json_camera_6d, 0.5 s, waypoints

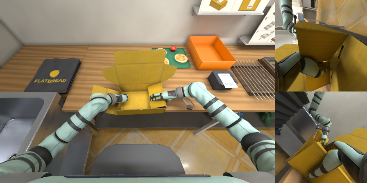R 122 56 640, -41 43 80, -91 -25 -34, 75, tips 13 -1 106, 18 86 105, 3 87 106. L -93 35 680, -8 -11 99, -99 9 -7, 0, tips 15 -34 103, 17 -44 106, 2 -41 104. Base. Head 0 52. Camera 1426, 0 -57 -82
{"right": {"position": [0.122, 0.056, 0.640], "rotation": [-0.053, 0.866, -0.496, -0.909, -0.248, -0.335], "gripper": 0.075, "thumb": [0.013, -0.001, 0.106], "index": [0.018, 0.086, 0.105], "middle": [0.003, 0.087, 0.106]}, "left": {"position": [-0.093, 0.035, 0.680], "rotation": [0.081, 0.990, 0.118, -0.994, 0.089, -0.069], "gripper": 0.000, "thumb": [0.015, -0.034, 0.103], "index": [0.017, -0.044, 0.106], "middle": [0.002, -0.041, 0.104]}, "base": [0.000, 0.000, 0.000], "head": [-0.002, 0.906]}

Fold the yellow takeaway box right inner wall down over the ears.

{"right": {"position": [0.124, 0.051, 0.652], "rotation": [-0.028, 0.901, -0.434, -0.973, -0.124, -0.195], "gripper": 0.067, "thumb": [0.013, 0.004, 0.106], "index": [0.018, 0.081, 0.107], "middle": [0.003, 0.085, 0.106]}, "left": {"position": [-0.095, 0.037, 0.688], "rotation": [0.077, 0.986, 0.145, -0.994, 0.087, -0.065], "gripper": 0.000, "thumb": [0.016, -0.057, 0.092], "index": [0.016, -0.025, 0.097], "middle": [0.004, -0.034, 0.100]}, "base": [0.000, 0.000, 0.000], "head": [-0.002, 0.906]}
